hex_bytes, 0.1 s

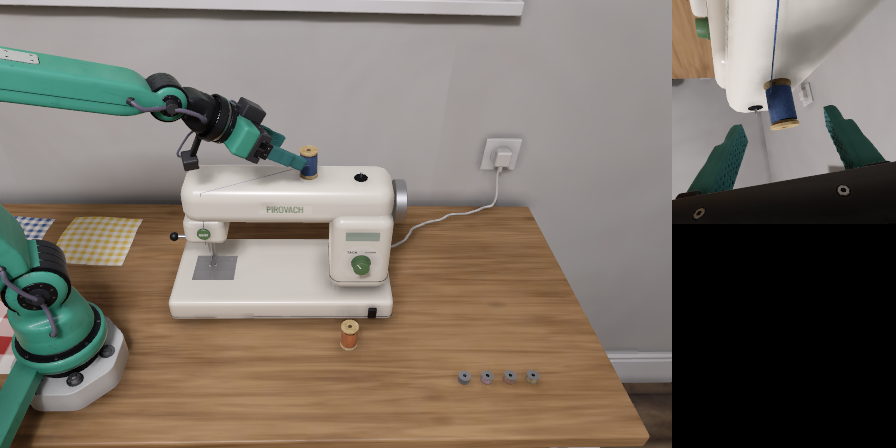R -67 447 754, 71 59 39, -48 0 88, 72. Camera 775, 2 62 78, 100 -3 0

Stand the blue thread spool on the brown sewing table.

8117F2886800800800790
